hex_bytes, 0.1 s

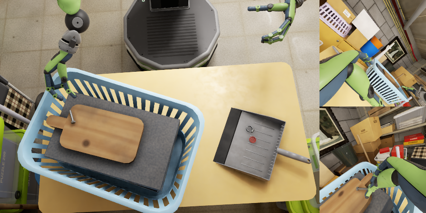R -364 967 364, 19 64 -75, -97 -2 -26, 16, tips 16 18 147, 15 62 144, 6 35 80. L 299 949 616, -96 13 -26, -25 11 96, 118, tips 15 27 141, 23 -110 144, 6 -110 144. Camera 1242, -5 95 31, 100 5 0

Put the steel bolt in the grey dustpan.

8218128A27EE7F67FEE57800800800800800800800800800800800800800800800000800800800800800800800800800
